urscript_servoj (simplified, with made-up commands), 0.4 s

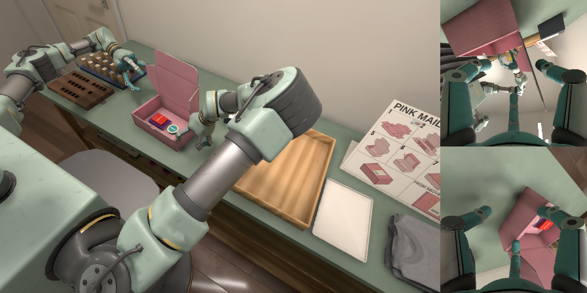R joints 123 19 -141 108 -49 29 131, 474 -37 73, 2 43 -90, 5 90 43, 86, tips 0 -50 146, 44 28 146, -42 30 145. L joints 81 47 -84 50 -62 114 -34, 559 259 154, -13 -93 -34, 98 -8 -16, 85, tips 0 50 147, 44 -26 147, -44 -25 147. Torso joints 271. Base. Camera 75 -343 680, 54 25 -80, 50 -86 7
right: servoj([2.1407, 0.3348, -2.4694, 1.8822, -0.8502, 0.5072, 2.2789])
right: rq_move(100)
right: set_thumb([0.000, -0.050, 0.146])
right: set_index([0.044, 0.028, 0.146])
right: set_middle([-0.042, 0.030, 0.145])
left: servoj([1.4193, 0.8156, -1.4680, 0.8647, -1.0856, 1.9949, -0.5887])
left: rq_move(102)
left: set_thumb([0.000, 0.050, 0.147])
left: set_index([0.044, -0.026, 0.147])
left: set_middle([-0.044, -0.025, 0.147])
set_torso([0.271])
set_base([0.000, 0.000, 0.0000])

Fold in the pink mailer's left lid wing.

right: servoj([2.1446, 0.3249, -2.4497, 1.8652, -0.8696, 0.5774, 2.2830])
right: rq_move(102)
right: set_thumb([0.000, -0.051, 0.146])
right: set_index([0.044, 0.023, 0.147])
right: set_middle([-0.046, 0.022, 0.148])
left: servoj([1.4194, 0.8146, -1.4680, 0.8632, -1.0859, 1.9957, -0.5885])
left: set_middle([-0.045, -0.024, 0.147])
set_torso([0.270])
